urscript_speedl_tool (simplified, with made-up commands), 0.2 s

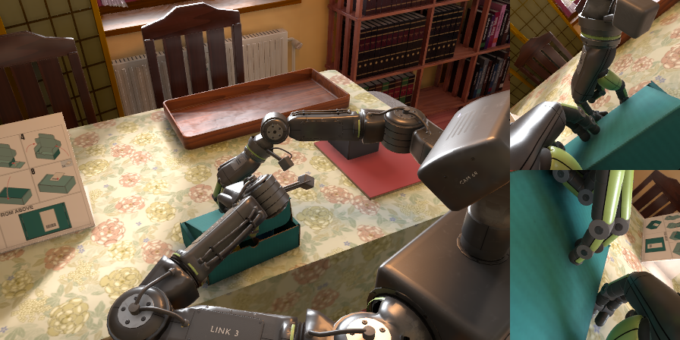R -85 736 884, -9 99 7, -91 -5 -41, 28, tips 15 25 124, 24 68 125, 6 69 126, -10 40 66, -21 39 60. L -56 684 766, -9 98 18, 46 20 -87, 69, tips 15 -6 124, 24 -90 125, 6 -90 124, -10 -41 63, -22 -40 57. Base. Camera 1544, -3 58 81, 100 5 0

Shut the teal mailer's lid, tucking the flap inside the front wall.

right: speedl(in_tool([0.000, 0.000, 0.000, 0.00, 0.00, 0.00]), a=5)
right: rq_move(180)
right: set_thumb([0.000, 0.000, 0.000])
right: set_index([0.000, 0.000, 0.000])
right: set_middle([0.000, 0.000, 0.000])
right: set_ring([0.000, 0.000, 0.000])
right: set_little([0.000, 0.000, 0.000])
left: speedl(in_tool([0.000, 0.005, 0.034, -0.35, 0.00, 0.01]), a=5)
left: rq_move(36)
left: set_thumb([0.000, 0.025, 0.000])
left: set_index([0.000, -0.024, 0.000])
left: set_middle([0.000, -0.021, 0.005])
left: set_ring([0.000, 0.000, 0.010])
left: set_little([0.002, 0.000, 0.006])
set_base([0.000, 0.000, 0.00])
